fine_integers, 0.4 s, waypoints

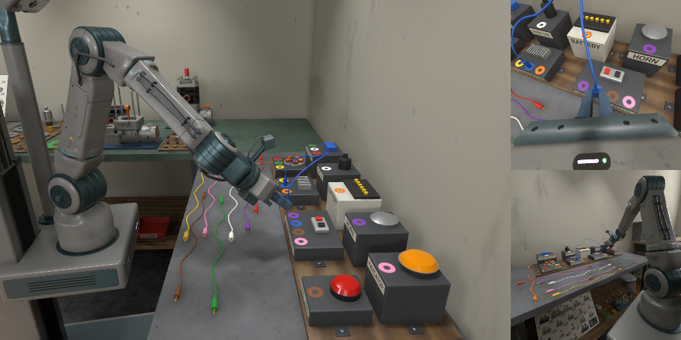R 571 -220 111, 71 21 -68, 29 -96 1, 10. Camera 366 -942 495, 17 91 -37, 98 -19 0
57126,-22049,11110,-27451,-4122,-12102,1048

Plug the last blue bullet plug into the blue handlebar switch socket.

59419,-21402,9331,-27290,-3795,-12744,0
